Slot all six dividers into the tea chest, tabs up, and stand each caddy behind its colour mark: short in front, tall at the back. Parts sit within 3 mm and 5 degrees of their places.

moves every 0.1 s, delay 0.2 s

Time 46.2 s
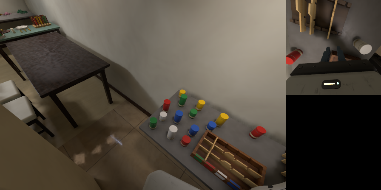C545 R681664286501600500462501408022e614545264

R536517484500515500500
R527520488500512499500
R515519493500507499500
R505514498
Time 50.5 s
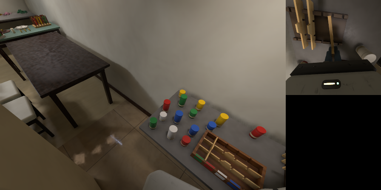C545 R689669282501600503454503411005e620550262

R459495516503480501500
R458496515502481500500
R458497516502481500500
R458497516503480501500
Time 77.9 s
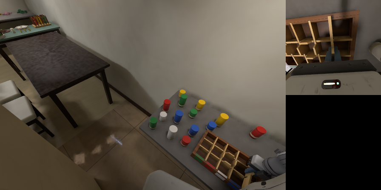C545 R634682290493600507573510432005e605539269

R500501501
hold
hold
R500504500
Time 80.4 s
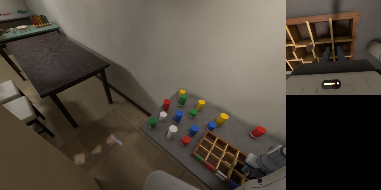C545 R634682291501600501573500432022e601537272

R492479544500482500540
R490484548500481500540
R490486549500481500540
R490489548500481500540
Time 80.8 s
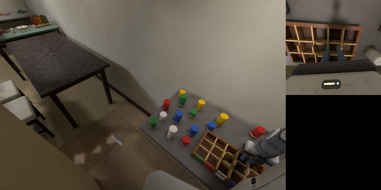C545 R631670304501600501585500447022e591532275

R491490548500481500533
R491491549500480501500
R490492549500480501500
R490493548501481500500
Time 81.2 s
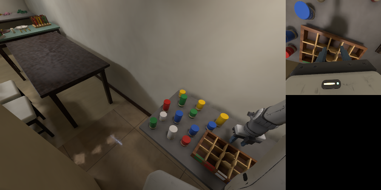C545 R626665324501600501596499472049e586533282

R490493548501481500500
R490494548501481500500
R491494549500481500500
R491495548500481500500
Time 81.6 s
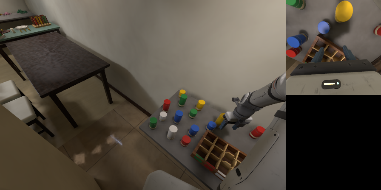C545 R622662344500600501600500500064e583536291

R490495548500481500500
R490496548501481500500
R490497549501480500500
R490499548501480500500
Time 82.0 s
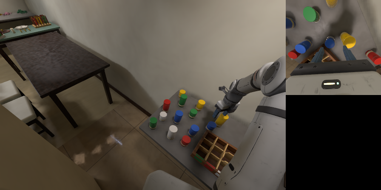C545 R618659365500600500596500528064e581543302

R490501548500481500500
R490505548500481500500
R491509547500481500500
R493515540501484500500
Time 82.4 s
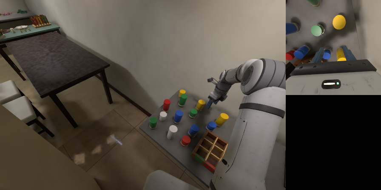C545 R613659385500600500584500554064e580552312

R494520530501488500500
R497520516
R499515506501498500500
R500508501
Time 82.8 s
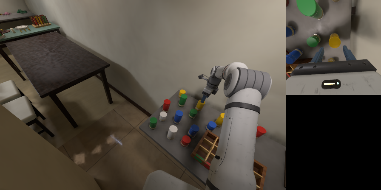C545 R610664402500600500569500572064e579565323

R500504499
hold
hold
hold
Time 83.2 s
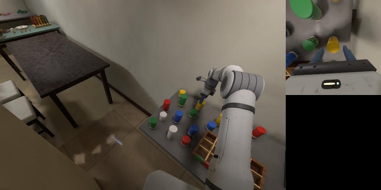C545 R610669403500600501568499573064e580569325

hold
hold
R500503500
R500507499
R500510499
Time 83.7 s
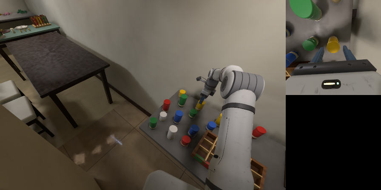C545 R610669403500600501568499573064e580568325

R501513499
R500519499
R500524500
R500521500
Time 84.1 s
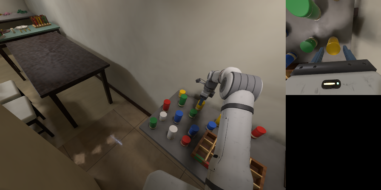C545 R610674403500600501568499573064e580570326

R500515500500500500492
R500508500
R500503500
hold
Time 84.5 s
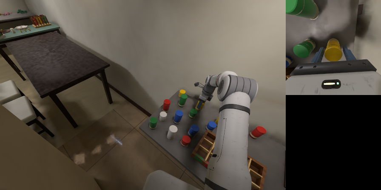C545 R610682403500600501568499573064e581575328

R500500499500500500485
hold
hold
hold
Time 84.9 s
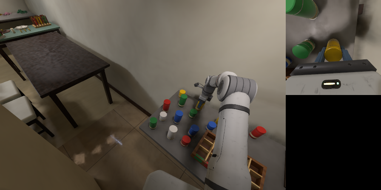C545 R610683403500600501568499573048e581575328

R500499500500500500492
R500495500
R500487500
R500475498
R500464496
R502455490
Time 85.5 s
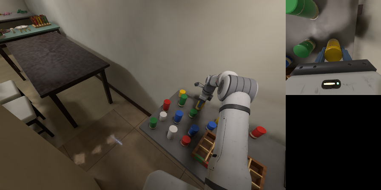C545 R610680403500600501568499573047e581574328

R504451483
R507452473
R508458465
R510465458
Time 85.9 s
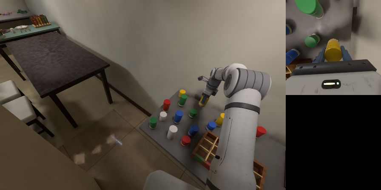C545 R611663399500600501568499573047e580563321

R510472454499500500500
R512479450
R512484448
R512489447
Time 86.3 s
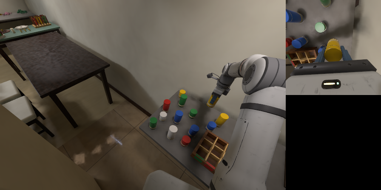C545 R615648383500600501568499573047e579546307

R512492446
R513495446
R513497446
R513500446
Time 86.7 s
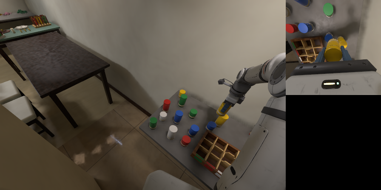C545 R620643361500600501568499573047e579535293

R512501446
R512502446
R513503446
R513504447
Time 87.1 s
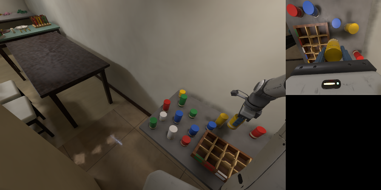C545 R626643338500600501568499573047e578529280

R513505447
R512506447
R512507446
R512511447
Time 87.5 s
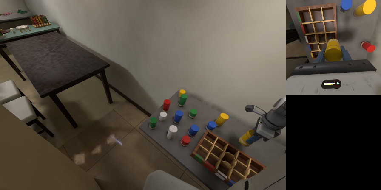C545 R631645316500600501568499573047e578525269

R512514450
R510518459
R508521470
R504519483
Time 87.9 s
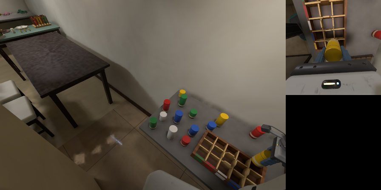C545 R637649294500600501568499573047e580524261

R502514493
R500508499
R500504500
hold
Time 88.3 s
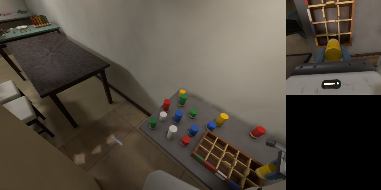C545 R639657285500600500568499573047e586526260

R500500500
hold
hold
R500503500
R500506500
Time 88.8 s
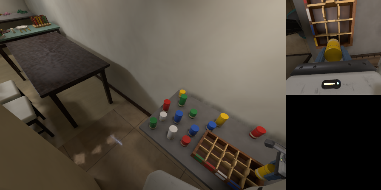C545 R639658285500600500568500573047e587526261

R501508500
R501509500
R501510500
R501510500
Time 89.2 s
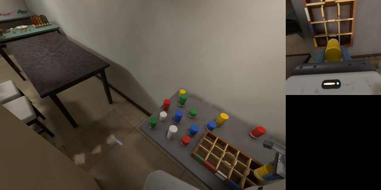C545 R639661285500600500568499573047e588527262

R500509499
R500510499
R500514500
R500519500
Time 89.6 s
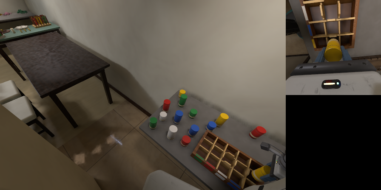C545 R639665285500600500568500573047e592529263

R500526500
R500529500
R500524500
R499516500
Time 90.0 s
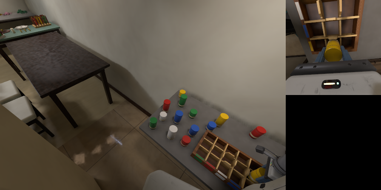C545 R639675285500600500568500573047e598533266

R499508500
R500504500500500500517
hold
hold
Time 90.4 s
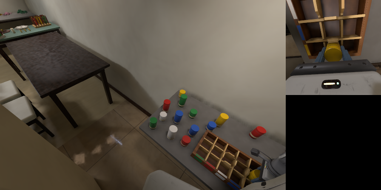C545 R639681285500600500568500573047e604538269

R500500500
hold
hold
R500494500
R500487500
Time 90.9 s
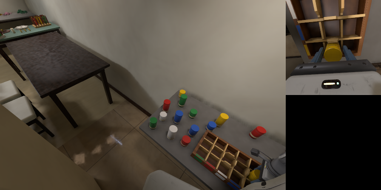C545 R639681285500600500568500573064e604538269

R499475500
R497467502
R489466511
R480471522
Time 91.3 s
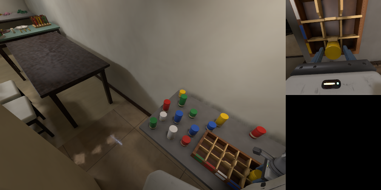C545 R639676285500600500568500573064e600535267

R471479533
R466484539
R463489541
R462492542
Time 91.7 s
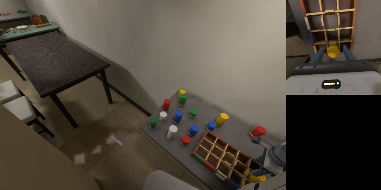C545 R632663293501600500568499573064e587528267

R462495542
R462496543
R462497543
R462498543
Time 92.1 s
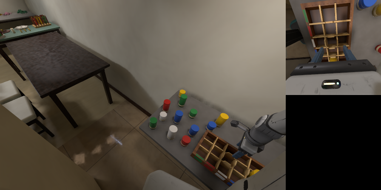C545 R616660310501600500568500573064e577525272

R462500543
R462503543
R462506543
R464509541
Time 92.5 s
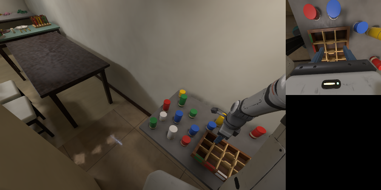C545 R600659328501600500568500573064e570526280

R470515535
R477520527
R487520515
R495516506
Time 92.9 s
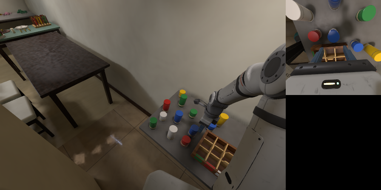C545 R585662345500600500568500573064e565530291

R499509501
R500505500
hold
hold
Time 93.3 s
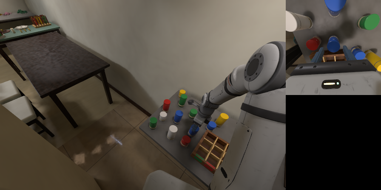C545 R581669349500600500568500573064e565534297

hold
R500505500
R500512501
R500523501
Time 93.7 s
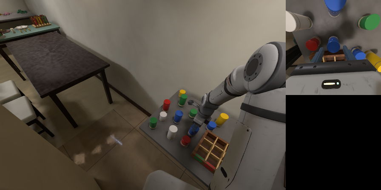C545 R581670349500600501568500573064e565535298

R500528500
R500525499
R500517500501500500491
R500509500
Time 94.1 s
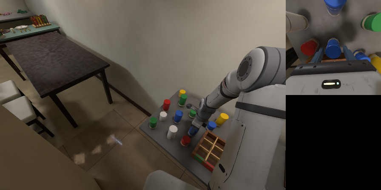C545 R581679349500600500568500573064e567539303

R500505500500500500500
hold
hold
hold
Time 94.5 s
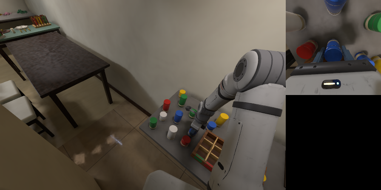C545 R581683349500600501568500573055e568542307

R500499500500500500486
hold
hold
hold
hold
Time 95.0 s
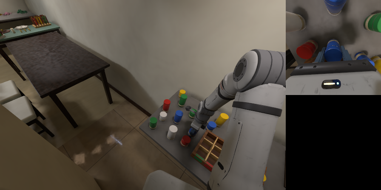C545 R581683349500600501568500573048e568542307

R500500500500500500492
R500497500
R500491499
R501480499
R502468498
R505457494
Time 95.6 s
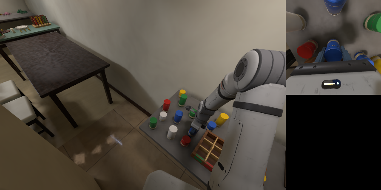C545 R581682349500600501568500573048e568541306

R510450487
R517451480
R523457472
R529467466
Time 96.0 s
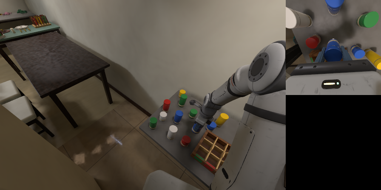C545 R583665346500600501568499573048e565532293

R533476461
R536485458
R537492457
R538497456
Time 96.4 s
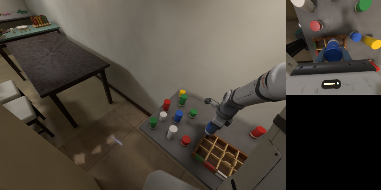C545 R595650333499600501568499573048e565524276

R538501456
R538504456
R538507456
R535511460
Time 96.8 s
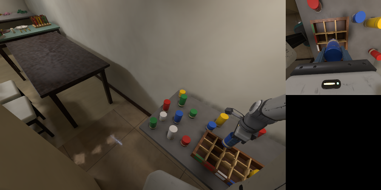C545 R611648315499600501568500573048e569522267

R529516466
R520519476
R511518488
R504513496
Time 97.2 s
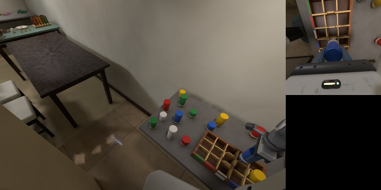C545 R625652298500600501568499573048e576523263

R501507500
R500503500
hold
hold
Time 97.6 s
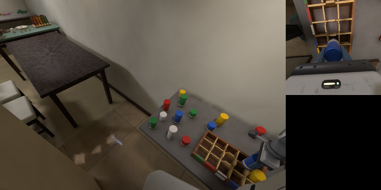C545 R628658295500600500568500573048e581525264

R500500500
hold
R500503500
R499509500
R499518500
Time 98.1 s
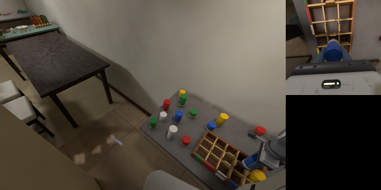C545 R628658295500600501568499573048e581525265

R500529501
R500536501
R500538500
R500532500
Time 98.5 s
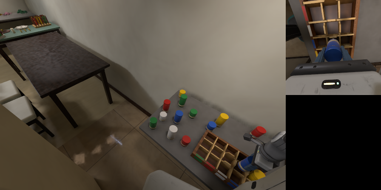C545 R628668295500600500568500573048e587528268

R500523500
R500514500
R499507500
R500503500500500500516
